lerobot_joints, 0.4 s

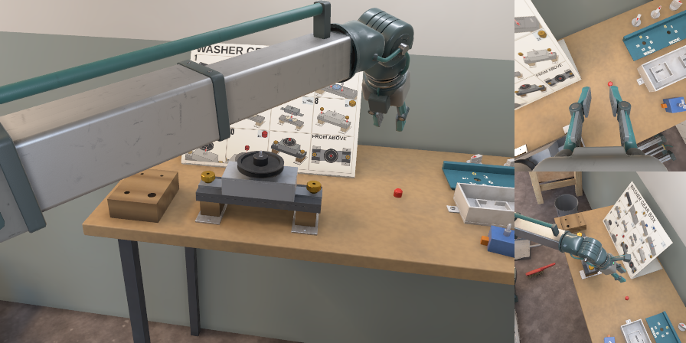R joints 43 97 197 196 14 -62 156, 799 -628 188, 56 -23 -79, -38 -93 0, 32. Torso joints 582. Camera -53 -495 507, 87 13 -47, 16 -99 2
{"j1.pos": 42.9, "j2.pos": 96.5, "j3.pos": 196.6, "j4.pos": 196.5, "j5.pos": 14.2, "j6.pos": -61.7, "j7.pos": 156.5, "grip.pos": 33, "t1.pos": 581.5}

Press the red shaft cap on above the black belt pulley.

{"j1.pos": 43.9, "j2.pos": 92.3, "j3.pos": 215.2, "j4.pos": 215.1, "j5.pos": 15.1, "j6.pos": -57.2, "j7.pos": 155.0, "grip.pos": 33, "t1.pos": 581.5}
